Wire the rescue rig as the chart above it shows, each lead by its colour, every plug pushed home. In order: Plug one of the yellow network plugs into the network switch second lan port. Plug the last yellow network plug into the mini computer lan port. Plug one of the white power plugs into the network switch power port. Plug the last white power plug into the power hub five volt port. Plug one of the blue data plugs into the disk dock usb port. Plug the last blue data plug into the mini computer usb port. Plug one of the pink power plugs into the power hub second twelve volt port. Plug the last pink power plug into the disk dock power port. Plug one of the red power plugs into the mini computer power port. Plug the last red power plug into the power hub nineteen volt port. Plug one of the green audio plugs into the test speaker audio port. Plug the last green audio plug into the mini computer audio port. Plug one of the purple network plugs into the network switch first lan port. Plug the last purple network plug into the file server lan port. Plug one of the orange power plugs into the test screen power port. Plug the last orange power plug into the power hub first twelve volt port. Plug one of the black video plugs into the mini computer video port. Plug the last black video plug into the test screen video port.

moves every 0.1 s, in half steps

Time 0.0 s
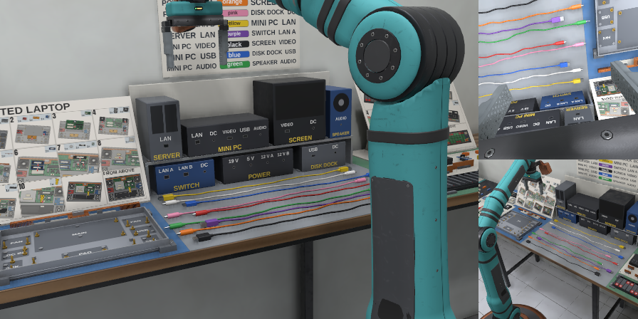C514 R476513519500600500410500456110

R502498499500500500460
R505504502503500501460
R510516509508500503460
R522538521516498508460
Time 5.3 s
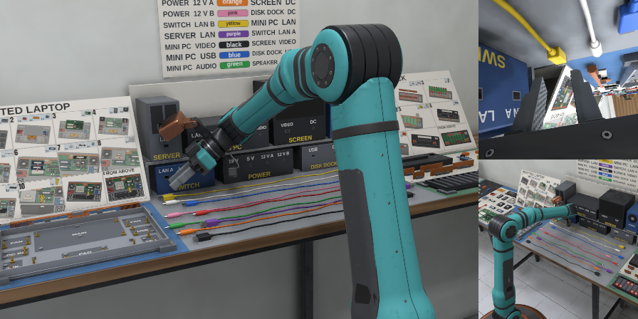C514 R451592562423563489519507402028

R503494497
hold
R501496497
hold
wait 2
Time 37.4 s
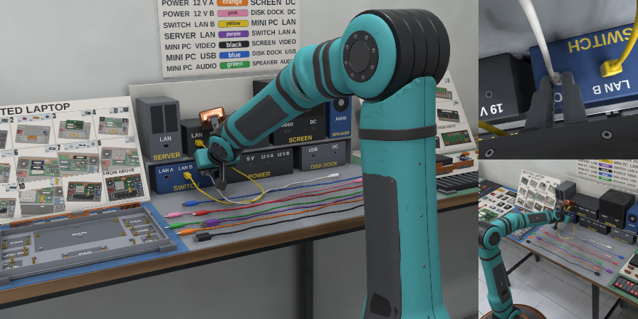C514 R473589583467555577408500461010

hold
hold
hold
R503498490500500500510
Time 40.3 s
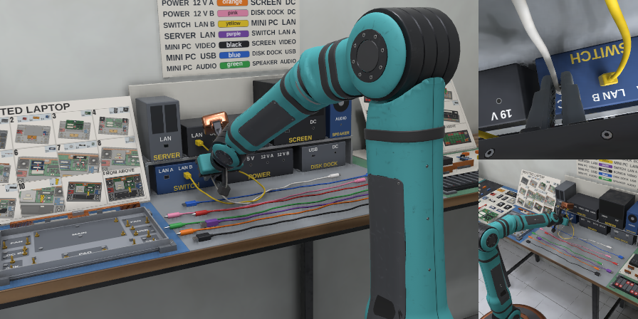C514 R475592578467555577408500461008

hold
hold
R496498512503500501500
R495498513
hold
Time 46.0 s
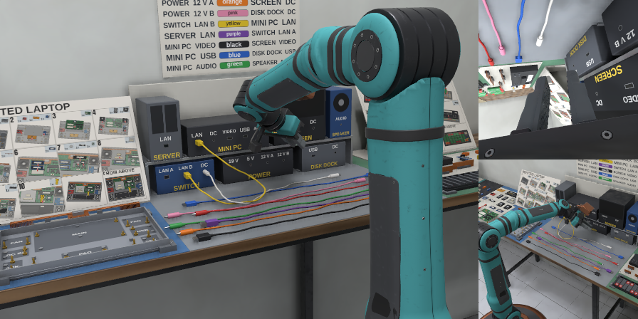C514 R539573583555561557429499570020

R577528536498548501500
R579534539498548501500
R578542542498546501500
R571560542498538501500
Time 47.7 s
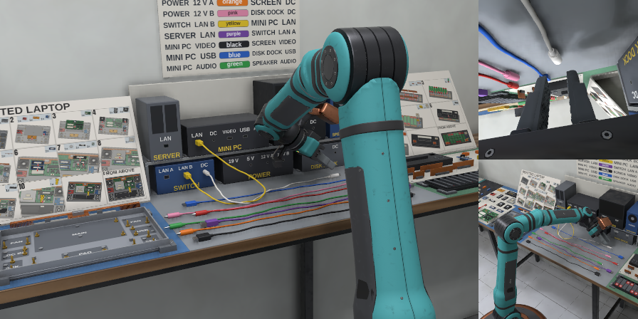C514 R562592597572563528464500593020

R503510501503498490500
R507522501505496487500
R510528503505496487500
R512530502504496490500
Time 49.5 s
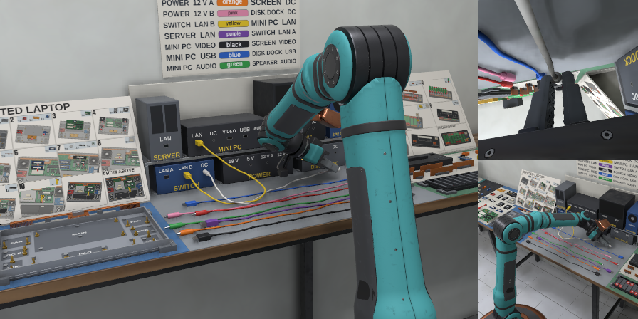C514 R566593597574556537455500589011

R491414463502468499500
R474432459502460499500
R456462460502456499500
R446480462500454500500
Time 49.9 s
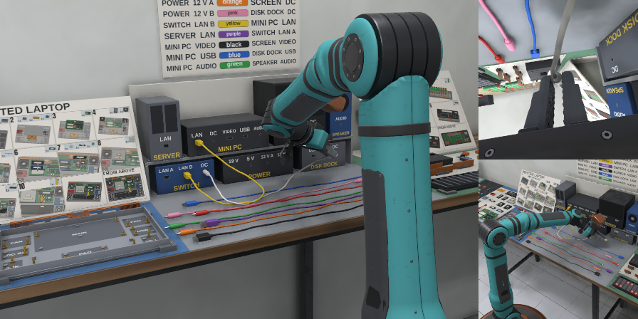C514 R561582590564555554435500576011

R440492464500452500500
R440494464500452500500
R440494464501452502500
R440494464501454502500
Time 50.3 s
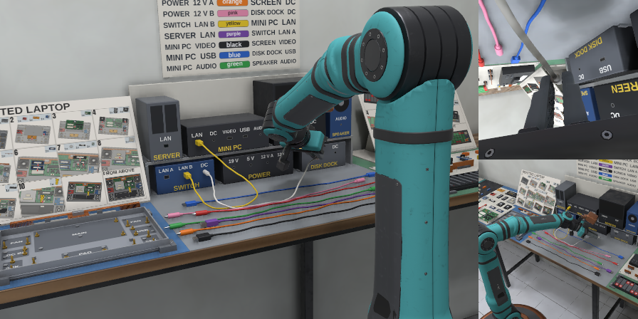C514 R550581584546555570416500554011

R438494465499452503500
R437494467500452500500
R438496469500452500500
R437496472500454500500
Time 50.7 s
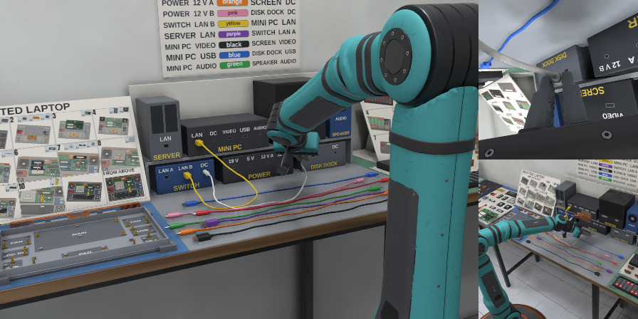C514 R539581578524555580404501528011

R435496473499454503500
R436498474499454503500
R436498476499454503500
R439498477501456502500
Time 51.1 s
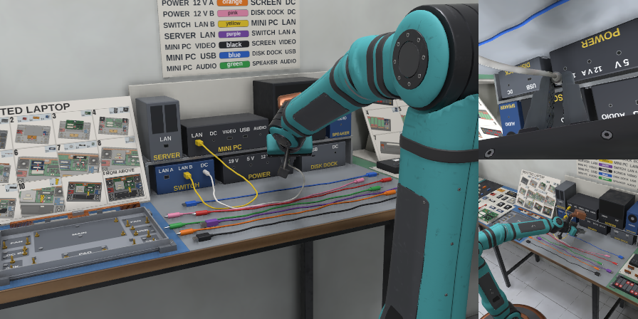C514 R527581573500556583400500500011

R446500483501460502500
R454500493500466500500
R461500499500472500500
R463502509500474500500
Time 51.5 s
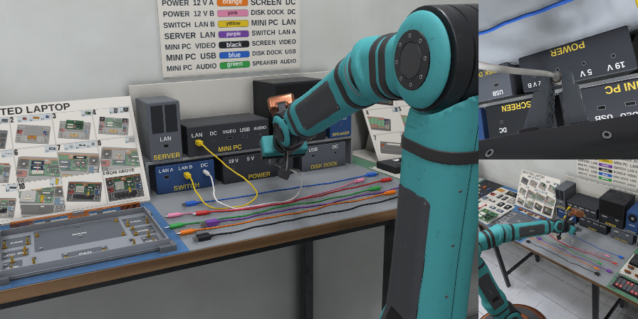C514 R519581572483556581402501480011

R463508526501476502500
R464512545501478502500
R464518560500480500500
R465524568500482500500
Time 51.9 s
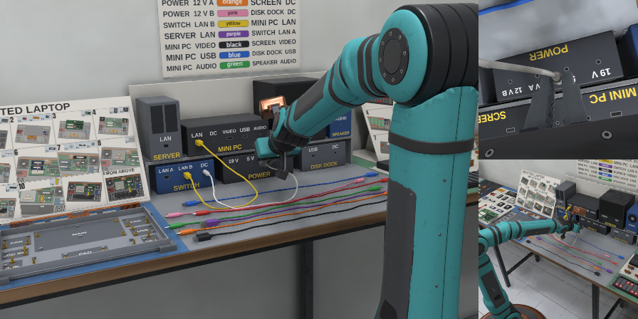C514 R513584580473556578406500467011

R466528575500484500500
R471528566
R478522548502494499500
R488510524
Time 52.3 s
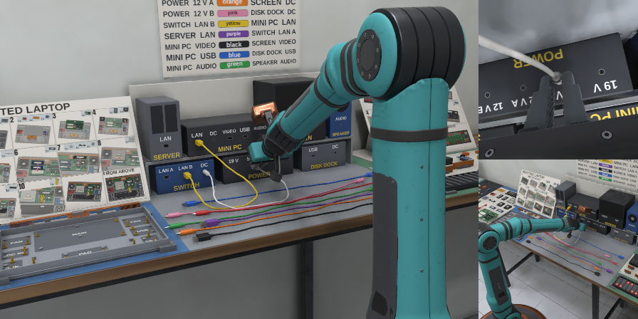C514 R508589591468556577408500461011

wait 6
R501498497
hold
hold
R498498501
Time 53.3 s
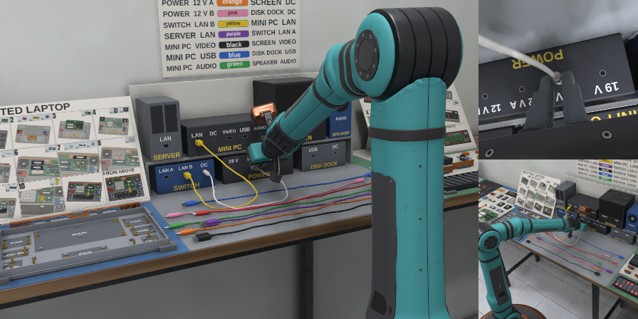C514 R508589592468556577408501461011

R498496505
R496496510
R495496513
R493498514
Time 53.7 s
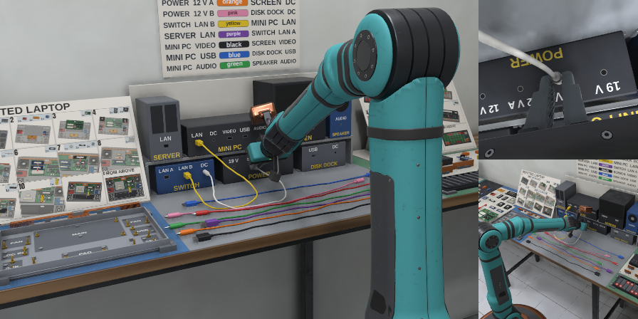C514 R507589594468556577408501461011

R493496514501500502500
R493496514
R493496516503500503500
hold
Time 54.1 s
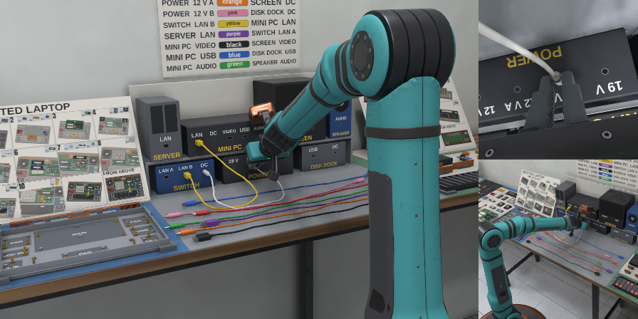C514 R506589596467556576408500461011

hold
hold
hold
R495496509
R496496510
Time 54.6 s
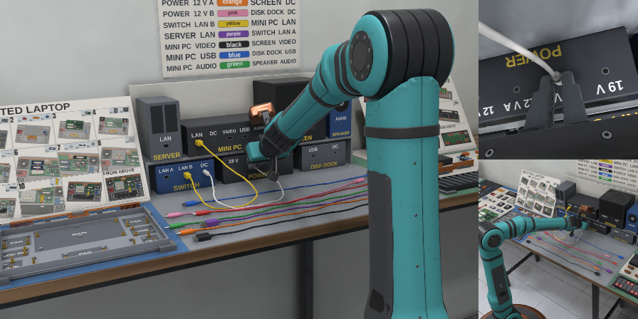C514 R506589596467555577408500461011

R494496511504500500500
R496496510
R497496503502500499500
R501496497
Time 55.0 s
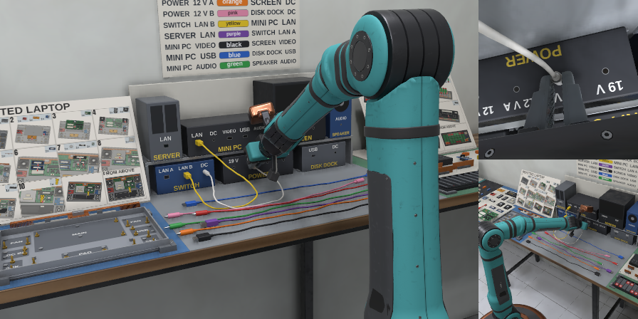C514 R506589596467555576408500460011

R502496495500502500500
hold
hold
hold
hold
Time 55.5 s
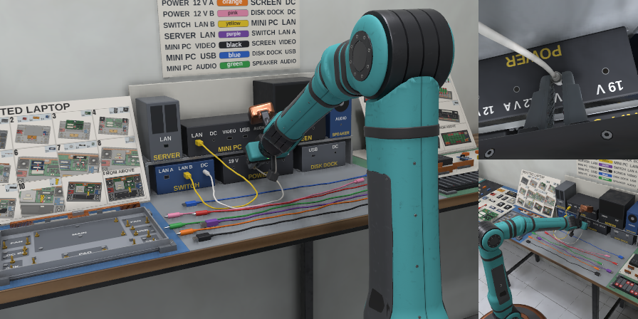C514 R506589596468555577408500461011

R500496496500500500510
hold
hold
hold
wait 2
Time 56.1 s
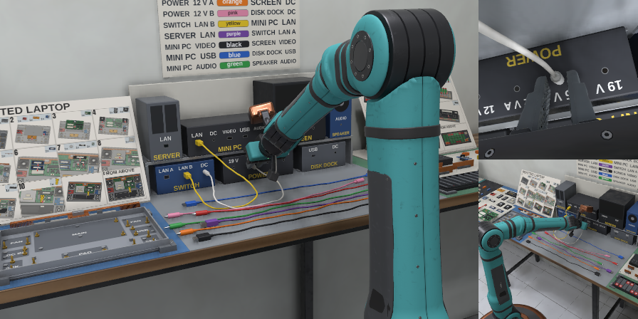C514 R506589596468555577408500461021

R505490487
R511478474
R525458449
R535446432500504500504
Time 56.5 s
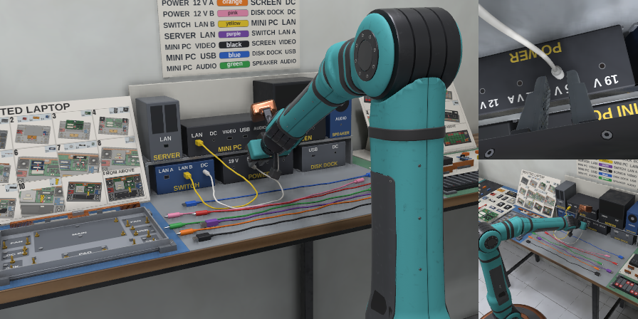C514 R508586592468555577408500461021

R549452435499514498500
R557468449497524499500
R561482469497528499500
R559490480498530501500
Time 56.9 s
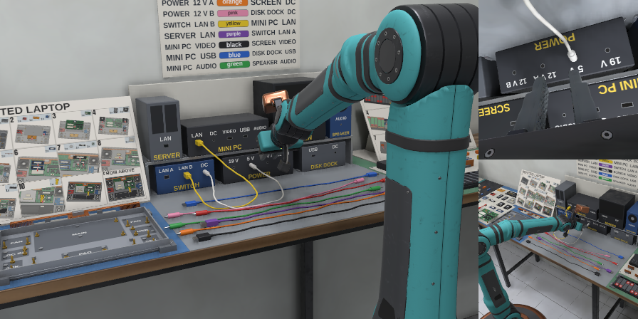C514 R517580582477556579404500472025

R557496487500530500500
R559500491499532498500
R565502495497536499500
R570502497497540499500
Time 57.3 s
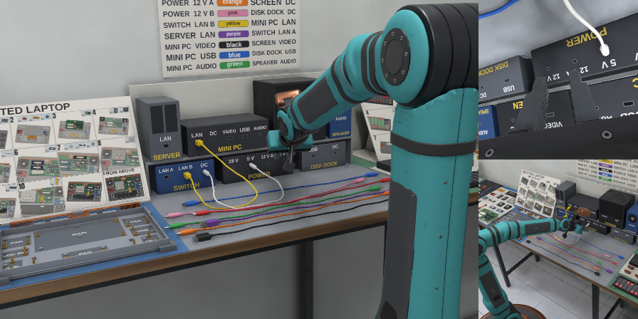C514 R527580581492557582400500490025

R576500501498542501500
R580498504497544499500
R582498510497546499500
R581500514497546499500
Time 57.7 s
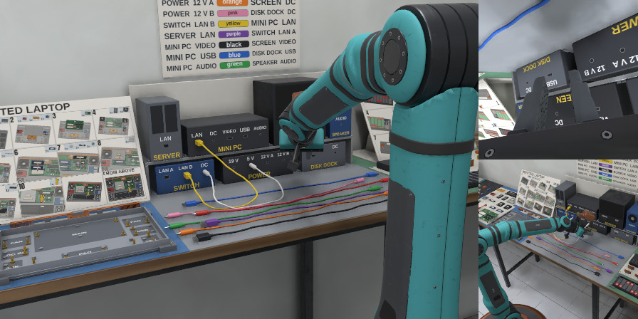C514 R541580582513559580401500517025

R581500519498546501500
R580498521498546501500
R580498526498548501500
R581498525497548499500
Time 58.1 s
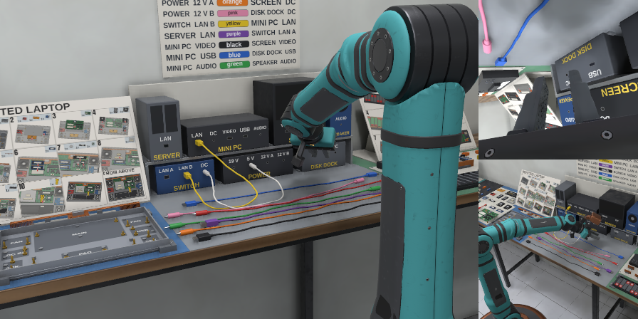C514 R555581586534560573410499543025

R581498525498548501500
R579498524498546501500
R579500524498546501500
R580500526496546502500
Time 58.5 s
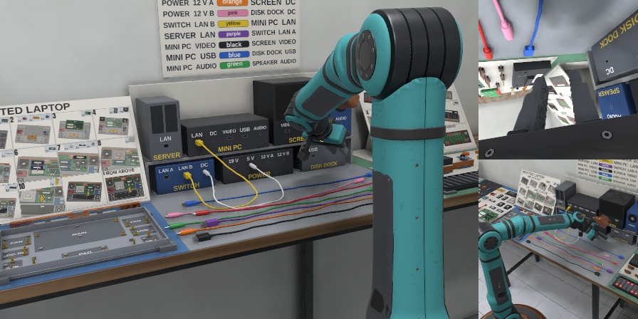C514 R570581591553561559426499567025

R579506524496546502500
R576516523496546502500
R569536521498542501500
R560552519498538501500
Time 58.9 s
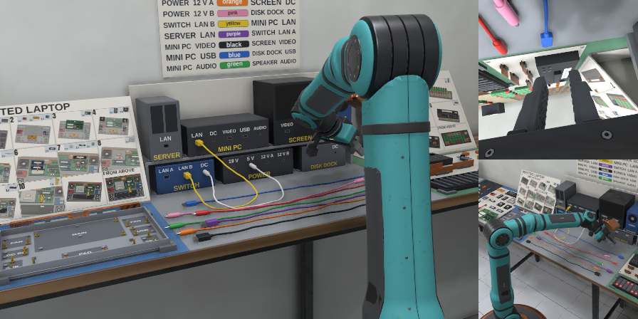C514 R583584596566562542447500585025

R545554514500530500500
R529542508500522500500
R513522501
R504508498
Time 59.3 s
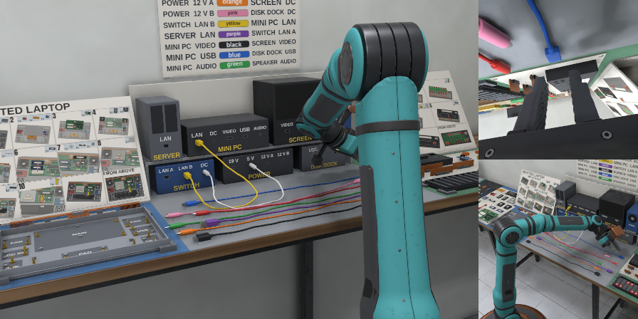C514 R590592598571563531460500592025

hold
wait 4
R499496498
hold
hold
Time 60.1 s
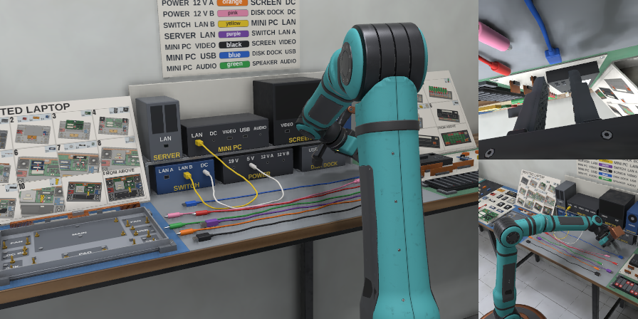C514 R590592598571563531460500592025

R501502497500502496500
R504508498503504492500
R507520501505504487500
R510526503505504487500
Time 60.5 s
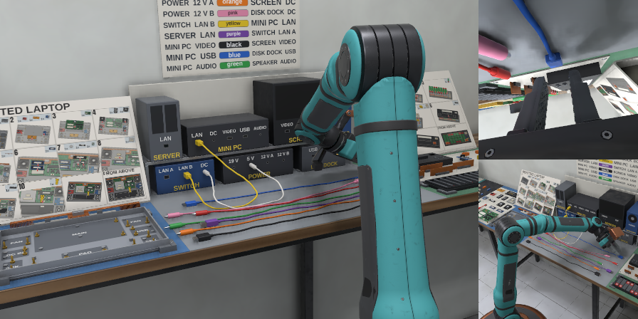C514 R591595599575558531462500593025

R512530502504504490500
R509524501
R506514500
hold
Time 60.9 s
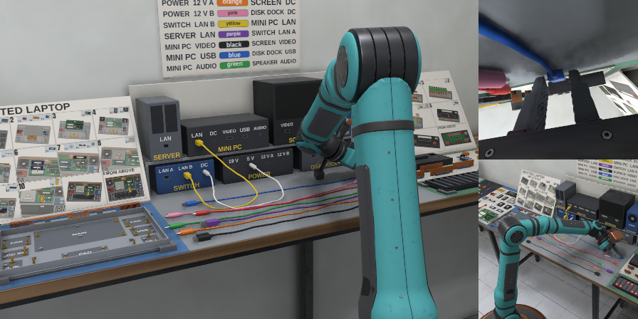C514 R593599599577555531464500593025

hold
R499498498500500500475
hold
hold
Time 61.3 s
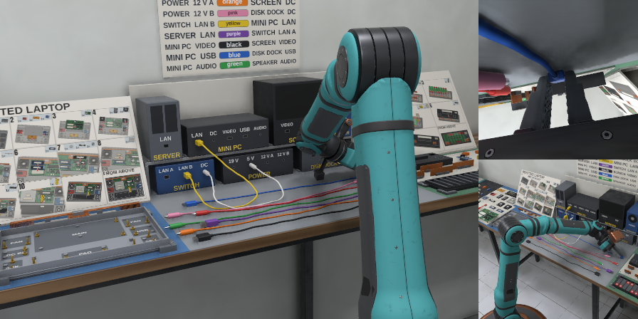C514 R593599599577555531464500593016

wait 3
R499484498500494500500
R499468498500488500500
R498438496500478500500
R497418497500470500500
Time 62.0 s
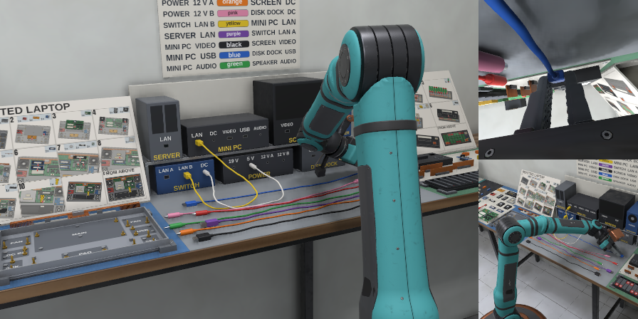C514 R592595599575556535458500591016

R491416495502462499500
R484434492502458499500
R474458489502456499500
R467476488500456500500
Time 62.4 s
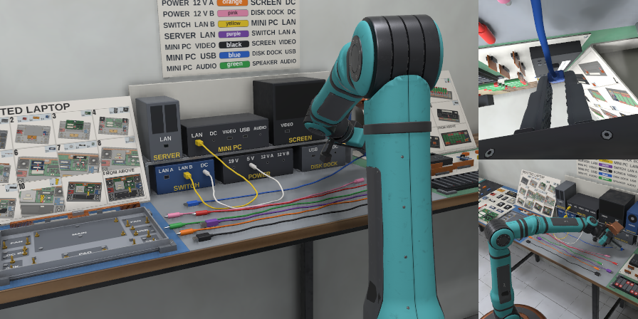C514 R590583599565555552437500578016

R466486486500456500500
R465490484501456502500
R465492484501454502500
R464490485501454502500
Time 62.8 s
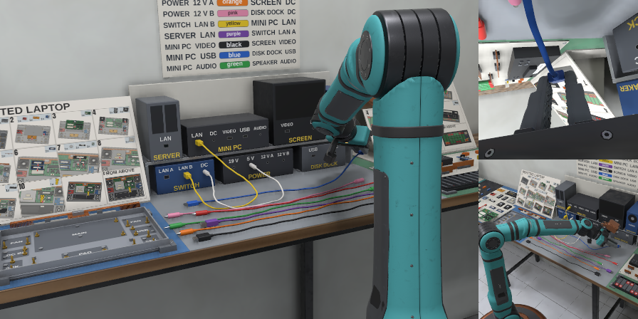C514 R584581596548556568418500558016

R464494485500454500500
R464494485500456500500
R466494486500458500500
R467494488501460502500
